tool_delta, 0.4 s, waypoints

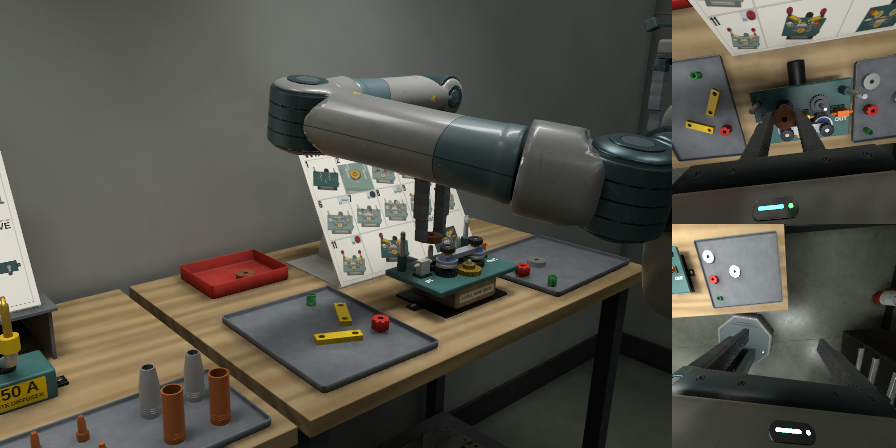R 698 178 1333, 0 100 0, 89 0 46, 128. L 183 369 1181, 0 100 0, 77 0 64, 40. Base. Camera 499, 0 29 96, 100 -1 0

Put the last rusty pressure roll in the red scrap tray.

R500500500 L521479464500500496460 B500500500
